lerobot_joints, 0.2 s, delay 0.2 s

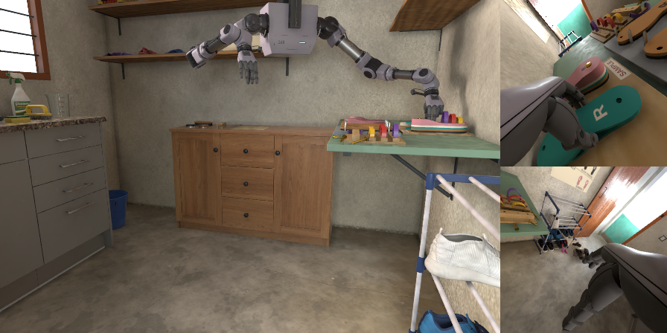R joints 0 59 127 -135 77 -148, 412 -311 1103, 0 0 -100, 100 0 0, 96, tips 15 -12 123, 26 105 124, 5 106 125, -16 106 122, -40 102 103. L joints 14 46 62 76 -60 -57, 473 582 907, 1 0 -100, -89 45 -1, 54, tips 15 -11 124, 23 -79 125, 5 -82 125, -11 -40 62, -27 -38 56. Torso joints 588. Base. Camera 1884 -654 1049, -95 22 -22, 22 97 0
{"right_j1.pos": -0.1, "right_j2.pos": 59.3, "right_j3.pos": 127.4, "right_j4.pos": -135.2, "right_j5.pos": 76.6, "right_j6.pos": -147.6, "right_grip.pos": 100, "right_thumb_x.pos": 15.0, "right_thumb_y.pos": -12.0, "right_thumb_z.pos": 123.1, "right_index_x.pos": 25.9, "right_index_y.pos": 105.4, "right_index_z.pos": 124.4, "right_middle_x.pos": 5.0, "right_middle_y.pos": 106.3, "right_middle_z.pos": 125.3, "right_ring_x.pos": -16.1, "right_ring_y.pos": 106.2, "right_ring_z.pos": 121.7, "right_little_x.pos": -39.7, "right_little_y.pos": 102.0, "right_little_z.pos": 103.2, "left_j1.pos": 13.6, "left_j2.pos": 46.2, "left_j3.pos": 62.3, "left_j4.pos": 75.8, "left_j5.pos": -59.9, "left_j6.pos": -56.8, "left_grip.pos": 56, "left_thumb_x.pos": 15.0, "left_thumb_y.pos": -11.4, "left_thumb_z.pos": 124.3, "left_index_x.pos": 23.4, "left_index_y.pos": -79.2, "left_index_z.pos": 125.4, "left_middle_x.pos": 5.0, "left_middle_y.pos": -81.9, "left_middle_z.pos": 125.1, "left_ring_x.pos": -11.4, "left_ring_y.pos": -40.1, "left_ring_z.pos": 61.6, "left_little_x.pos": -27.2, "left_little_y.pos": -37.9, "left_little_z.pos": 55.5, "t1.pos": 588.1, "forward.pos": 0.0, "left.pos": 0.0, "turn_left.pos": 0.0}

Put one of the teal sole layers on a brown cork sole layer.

{"right_j1.pos": -0.1, "right_j2.pos": 59.4, "right_j3.pos": 127.3, "right_j4.pos": -135.1, "right_j5.pos": 76.5, "right_j6.pos": -147.6, "right_grip.pos": 100, "right_thumb_x.pos": 15.0, "right_thumb_y.pos": -12.0, "right_thumb_z.pos": 123.1, "right_index_x.pos": 25.9, "right_index_y.pos": 105.4, "right_index_z.pos": 124.4, "right_middle_x.pos": 5.0, "right_middle_y.pos": 106.3, "right_middle_z.pos": 125.3, "right_ring_x.pos": -16.1, "right_ring_y.pos": 106.2, "right_ring_z.pos": 121.8, "right_little_x.pos": -39.7, "right_little_y.pos": 102.0, "right_little_z.pos": 103.2, "left_j1.pos": 3.1, "left_j2.pos": 50.0, "left_j3.pos": 85.8, "left_j4.pos": 71.2, "left_j5.pos": -58.4, "left_j6.pos": -36.3, "left_grip.pos": 41, "left_thumb_x.pos": 15.9, "left_thumb_y.pos": -27.4, "left_thumb_z.pos": 122.4, "left_index_x.pos": 22.5, "left_index_y.pos": -71.6, "left_index_z.pos": 124.7, "left_middle_x.pos": 5.0, "left_middle_y.pos": -71.6, "left_middle_z.pos": 123.4, "left_ring_x.pos": -11.4, "left_ring_y.pos": -41.2, "left_ring_z.pos": 57.3, "left_little_x.pos": -27.2, "left_little_y.pos": -39.0, "left_little_z.pos": 52.5, "t1.pos": 587.9, "forward.pos": 0.0, "left.pos": 0.0, "turn_left.pos": 0.0}
